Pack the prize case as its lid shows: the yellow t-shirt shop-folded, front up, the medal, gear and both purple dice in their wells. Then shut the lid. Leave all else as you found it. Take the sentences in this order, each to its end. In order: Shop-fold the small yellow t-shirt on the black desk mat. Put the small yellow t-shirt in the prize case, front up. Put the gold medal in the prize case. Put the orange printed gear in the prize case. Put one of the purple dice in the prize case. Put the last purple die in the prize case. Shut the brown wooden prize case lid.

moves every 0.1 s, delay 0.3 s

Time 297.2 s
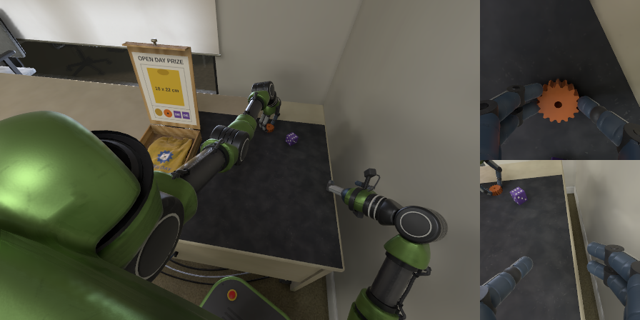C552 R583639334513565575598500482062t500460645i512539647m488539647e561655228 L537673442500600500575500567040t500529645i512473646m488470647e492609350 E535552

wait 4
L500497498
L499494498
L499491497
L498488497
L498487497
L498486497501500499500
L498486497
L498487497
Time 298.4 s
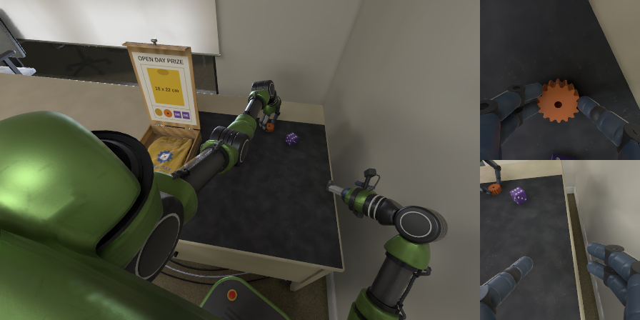C552 R583639334513565575598500482062t500460645i512539647m488539647e561655228 L536671442500600500575500567040t500529645i512473646m488470647e491610349 E535552

L499488497
L499490497
hold
hold
hold
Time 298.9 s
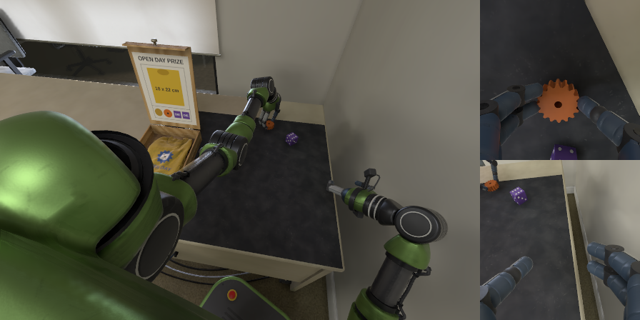C552 R583639334513565575598500482062t500460645i512539647m488539647e561655228 L536666441501600501575499567040t500529645i512473646m488470647e491612348 E535552

hold
L498496498
L497493496500499500500
L494489494
L493486492
L490483489499498501500
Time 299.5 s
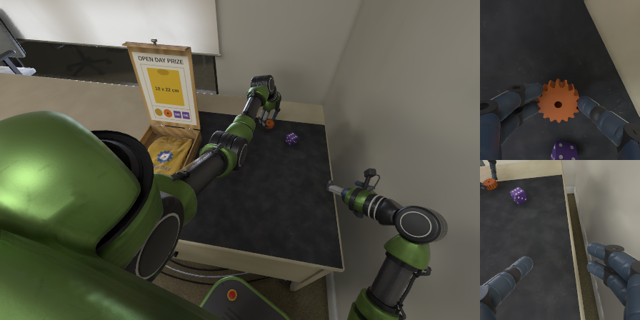C552 R583639334513565575598500482062t500460645i512539647m488539647e561655228 L535665441501600500575499567040t500529645i512473646m488470647e490613348 E535552

L487480488
L483480485499498501500
L480481482500497500500
L474482478501496500500
L469484474501495500500
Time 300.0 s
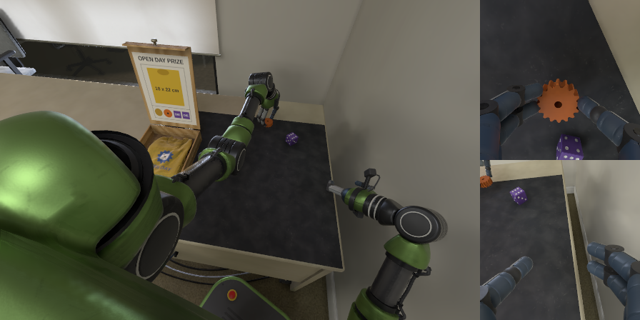C552 R583639334513565575598500482062t500460645i512539647m488539647e561655228 L533660439500600500573500568040t500529645i512473646m488470647e489616346 E535552

L463485470501495500500
L459486467502495500500
L456488465502494500500
L453489464502494500500
L451490463502494499500
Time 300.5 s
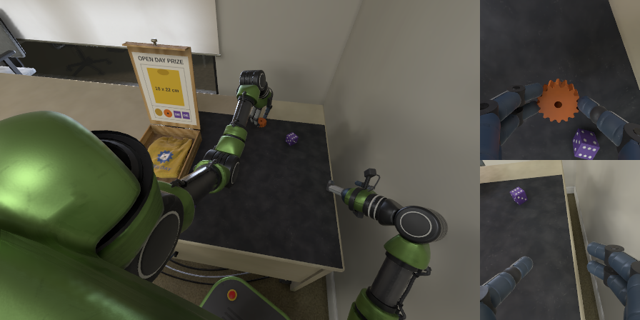C552 R583639334513565575598500482062t500460645i512539647m488539647e561655228 L523654431500600501570499571040t500529645i512473646m488470647e484626340 E535552

L449491462501494499500
L448493461501494499500
L447494461501494500500
L448496461502494500500
L449497462501494500500
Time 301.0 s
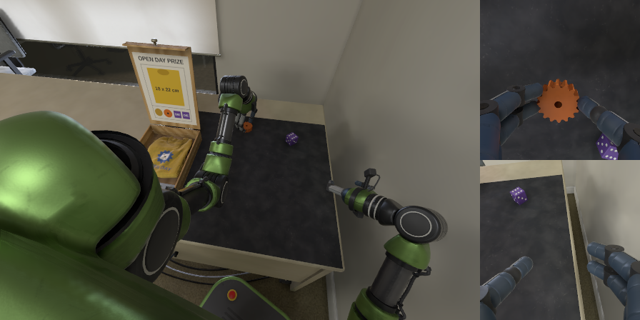C552 R583639334513565575598500482062t500460645i512539647m488539647e561655228 L505650418501600505564496577040t500529645i512473646m488470647e475638329 E535552

L449498461501493500500
L448499461500492500500
L447499459500492500500
L446499458500491500500
L445499457500491500500
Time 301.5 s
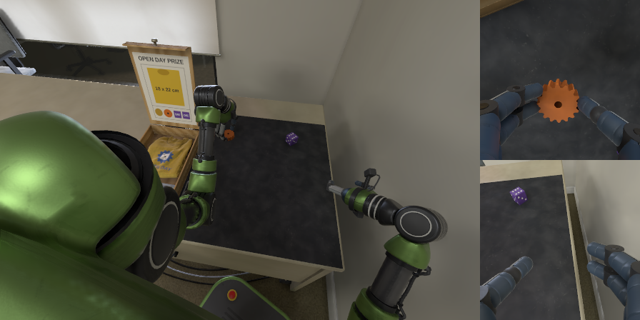C552 R583639334513565575598500482062t500460645i512539647m488539647e561655229 L485648404502600507558494581040t500529645i512473646m488470647e467647318 E535552

L445500456500491500500
L445500457500491500500
L445500457500491499500
L445499459500491499500
L446499460500492499500
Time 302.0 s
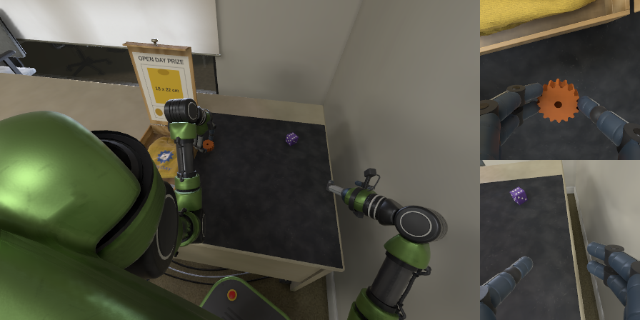C552 R583639335513565575598500482062t500460645i512539647m488539647e562655229 L463648387501600508547493588040t500529645i512473646m488470647e458653303 E535552

L448499463500492500500
L450500465500491500500
L453500469500491500500t500489498i500508498m500513497
L455500472499491500500
L458500475499493500500
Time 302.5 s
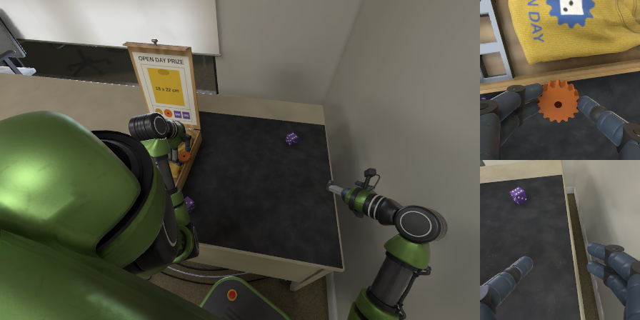C552 R584639335513565575598500482062t500460645i512539647m488539647e562655229 L444648374502600508538491592040t500529645i512473646m488470647e455655295 E535552

L459502478498494501500
L461504481497495501500
L463506483497496501500
L464508484497496501500
L466510485497496501500
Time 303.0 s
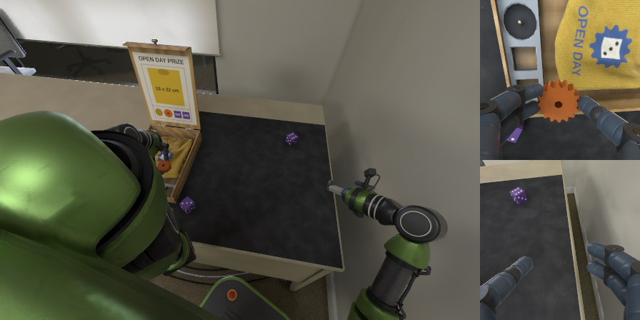C552 R584639335513565575598500482062t500460645i512539647m488539647e562655229 L425649363501600508527492596040t500529645i512473646m488470647e451656290 E535552

L468511487497496500500
L471511489497496500500
L475511492497497500500
L479510494497497501500
L483509495
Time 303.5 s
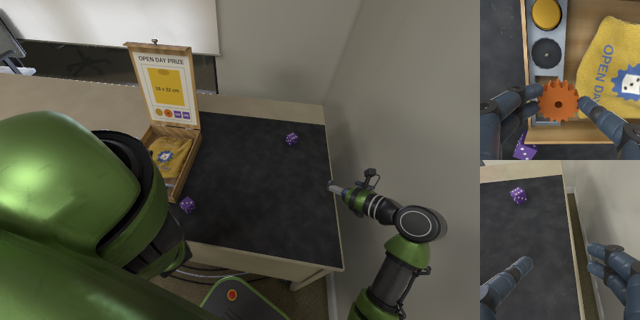C552 R584639335513565575598500482062t500460645i512539647m488539647e562655229 L413652358501600504522496597040t500529645i512473646m488470647e449656289 E535552

L486507496498498501500
L489505497
L492504498
L495502498
hold
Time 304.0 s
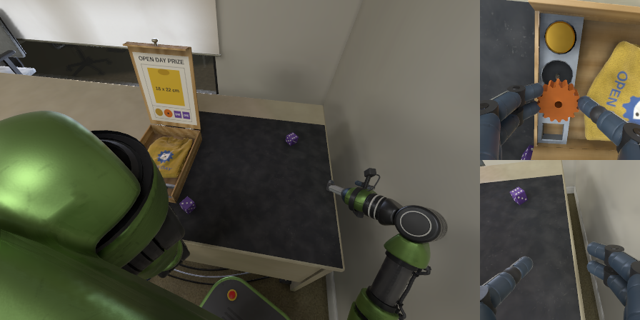C552 R584639335513565575598500482062t500460645i512539647m488539647e562655229 L404657355500600500519500598040t500529645i512473646m488470647e447655289 E535552

hold
hold
L500500499500499500500
L499502500
L499504500
L499506500
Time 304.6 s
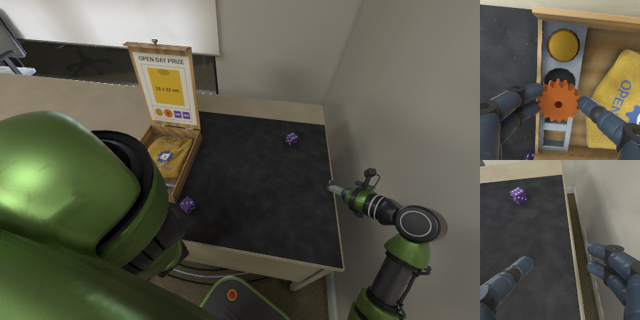C552 R584639335513565575598500482062t500460645i512539647m488539647e562655229 L403658355500600500518500598040t500529645i512473646m488470647e446655289 E535552

L499508499
L499508499
L499509499
L499508499
L499508499
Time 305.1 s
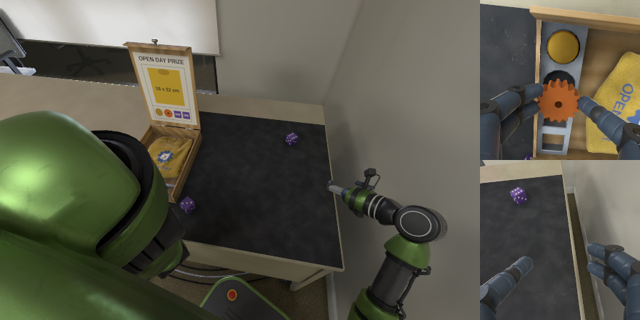C552 R584639335513565575598500482062t500460645i512539647m488539647e562655229 L402660355500600500517500598040t500529645i512473646m488470647e447656289 E535552

L500508499
L500507499
L500505499
hold
hold
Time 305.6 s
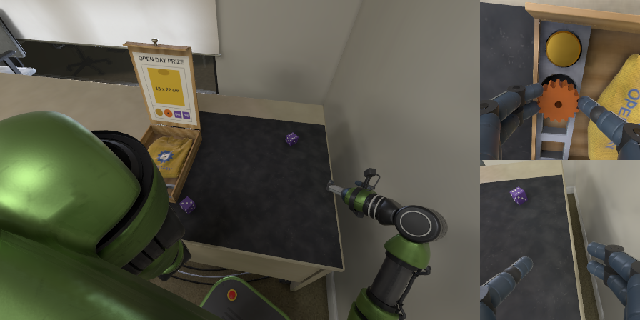C552 R584639335513565575598500482062t500460645i512539647m488539647e562655229 L402664356500600500517500598040t500529645i512473646m488470647e449656287 E535552

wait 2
L501500499
L501501499
L501502499
L500503499
L500503499
L500503499501500500500
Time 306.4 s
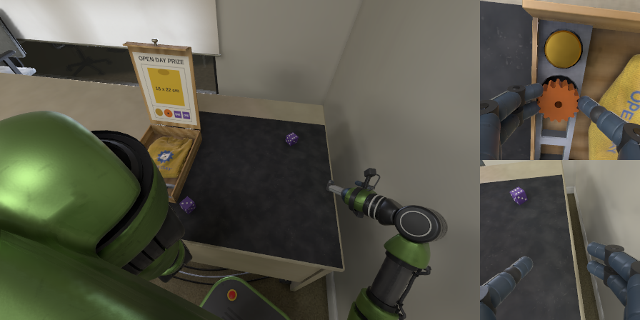C552 R584639335513565575598500482062t500460645i512539647m488539647e562655229 L402665356500600500517500598040t500529645i512473646m488470647e449656287 E535552

L500503499
L500503499
L500503499
L500503499
L500503498
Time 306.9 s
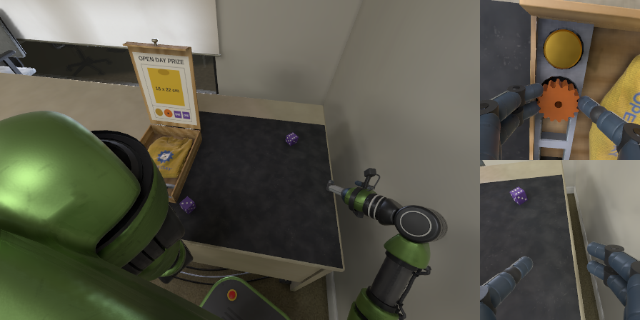C552 R584639335513565575598500482062t500460645i512539647m488539647e562655229 L402666356500600500517500598040t500529645i512473646m488470647e450656286 E535552

L501503498
L501503498
L500499499
hold
hold
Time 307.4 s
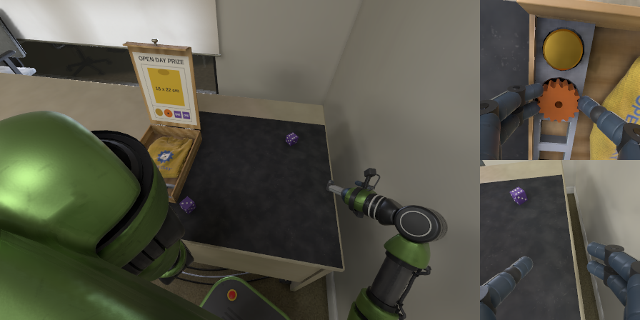C552 R584639335513565575598500482062t500460645i512539647m488539647e562655229 L402667356500600500517500598040t500529645i512473646m488470646e450656285 E535552

hold
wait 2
Lt500489497i500506499m500510498
L501499498500501500500t500495499i500503500m500505499
Lt500501500i500499500m500499500
L501498498
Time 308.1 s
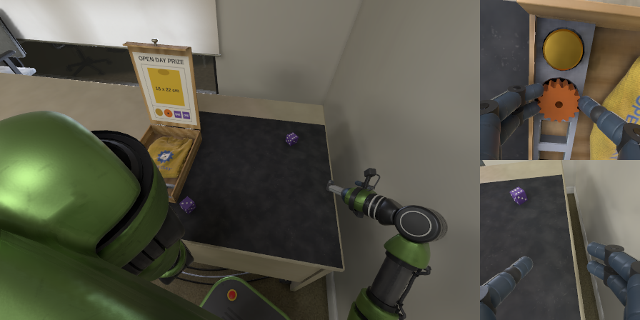C552 R584639335513565575598500482062t500460645i512539647m488539647e562655229 L402667356500600500517500598040t500529645i512473646m488470646e450656285 E535552

Lt500502500i500498500m500498500
Lt500502500i500497500m500496500
L500499499t500502500i500497500
Lt500502500m500496500
Lt500501500m500496501
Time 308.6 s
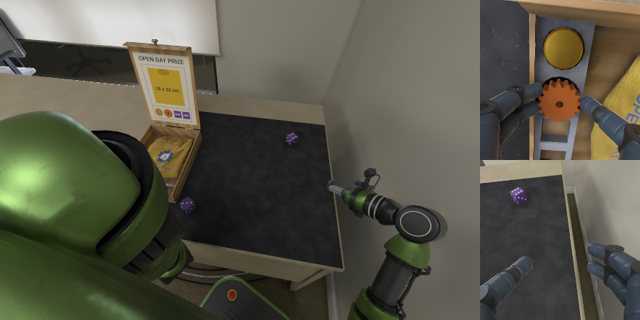C552 R584639335513565575598500482062t500460645i512539647m488539647e562655229 L402667355500600500518500598045t500532645i512472646m488469646e450656285 E535552

Lm500496501
L500499499
Lm500497500
Lm500497500
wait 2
L500498499
L500497499
L500495499m500500501
L500493499i500498500m500502500
L500491499m500503500
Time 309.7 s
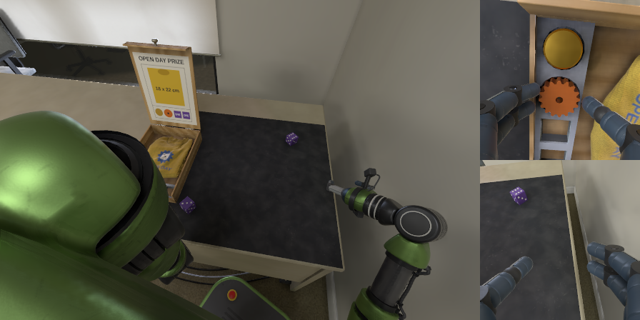C552 R584639335513565575598500482062t500460645i512539647m488539647e562655229 L402667356500600500518500598050t500534645i512469646m488464646e450656286 E535552

L500489500t500502500i500496500m500501500
L501488500
L501487500t500504500i500496500m500498500
L503487500
L504486500t500504500i500496501m500496500
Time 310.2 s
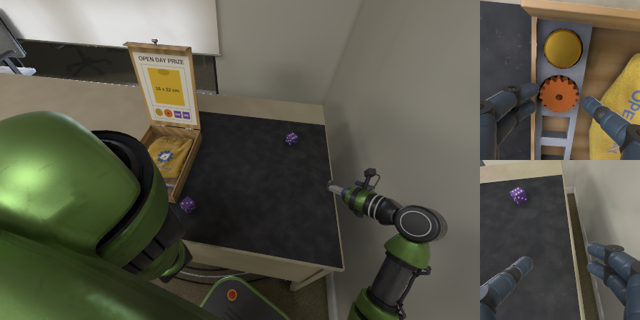C552 R584639335513565575598500482062t500460645i512539647m488539647e562655229 L402665356500600500518500598050t500534645i512468646m488466647e449656287 E535552

L506486500m500497500
L507486500t500503500i500496500m500496500
L508486501
L509487501t500502500
L508489500
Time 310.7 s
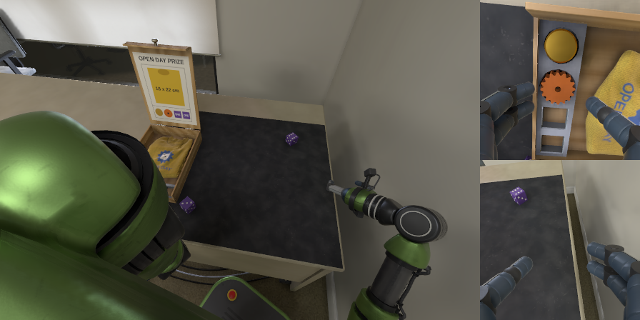C552 R584639335513565575598500482062t500460645i512539647m488539647e562655229 L403660356500600500518500598059t500539645i512462647m488462647e447655289 E535552

L506492500m500499500
L504494500
hold
L501498499
hold
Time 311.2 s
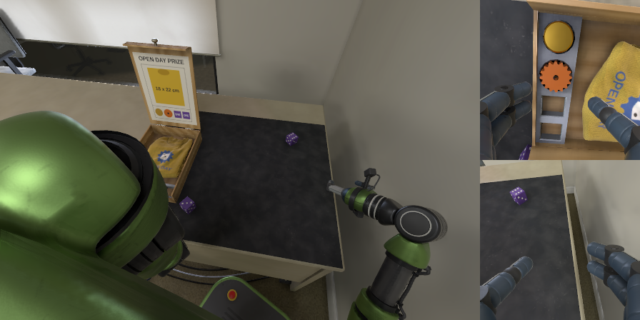C552 R584639335513565575598500482062t500460645i512539647m488539647e562655229 L406656357500600500518500598064t500541645i512460646m488460647e447655290 E535552

hold
L503498500t500499500i500501500m500501500
L506497501501501500500
L511496503
L515495504502502500500
L520493506503503500500
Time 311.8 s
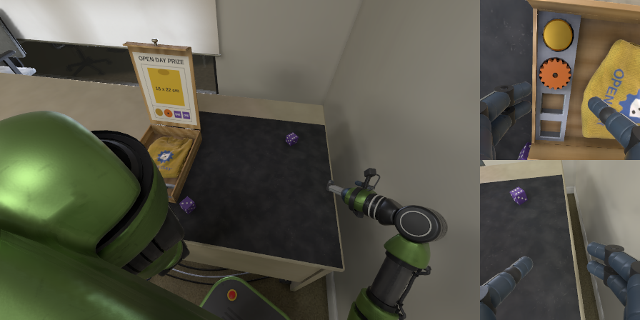C552 R584639335513565575598500482062t500460645i512539647m488539647e562655229 L407655357500600500518500598063t500541645i512460646m488460647e447655290 E535552

L524492507503504500500
L530491509504505499500
L534491511504506499500
L539491514505506499500
L543491516505507499500
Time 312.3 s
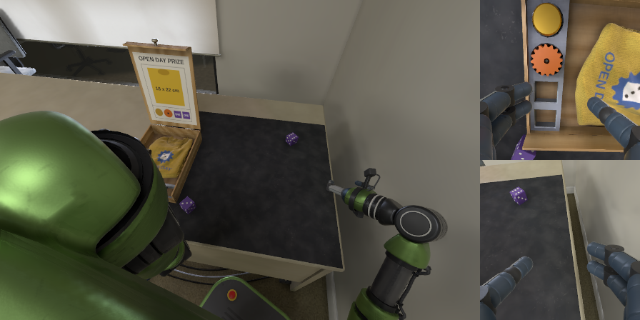C552 R584639335513565575598500482062t500460645i512539647m488539647e562655229 L414653360500600503522497597062t500540645i512461646m488460647e449656290 E535552

L546493517504507499500
L548494518504508500500
L550496519502508500500
L552497521501509500500
L554497523500509500500
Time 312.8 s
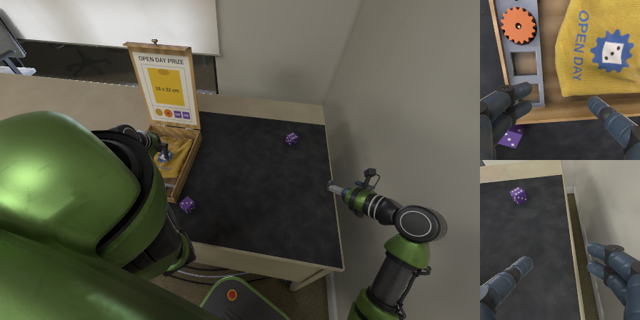C552 R584639335514565575598500482062t500460645i512539647m488539647e562655229 L428650365501600508530492595062t500540645i512461646m488460647e452656290 E535552

L556498524500509500500
L557498525500509500500
L558498526500509500500
L559498527500510501500
L560498527500510501500
